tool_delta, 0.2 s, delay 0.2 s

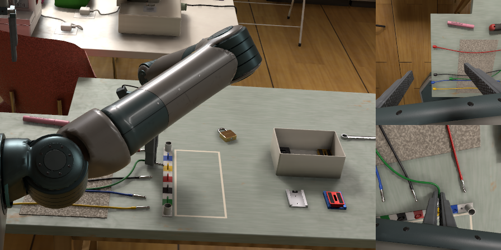R -28 984 1389, 0 100 0, 29 0 96, 5. L -453 718 1414, 0 100 0, 98 0 17, 128. Camera 1725, 4 53 85, 100 -7 0

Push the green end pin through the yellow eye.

R479500501500500500495 L500500500500500500500
